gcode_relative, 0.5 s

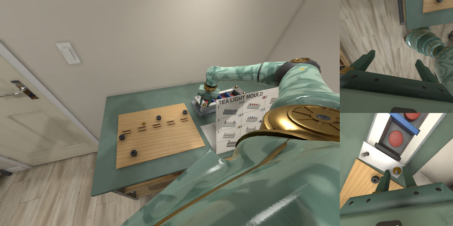R 386 -543 955, 1 0 -100, -88 -48 -1, 34. L 344 291 1196, 0 0 -100, -70 -72 0, 110. Base. Head -37 49. Camera 100 -47 1465, 53 -40 -75, -60 -80 0

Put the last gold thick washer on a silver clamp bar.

T1 G91 G1 X14.0 Y35.7 Z49.5 A-0.2 B0.1 C4.9 S34.5
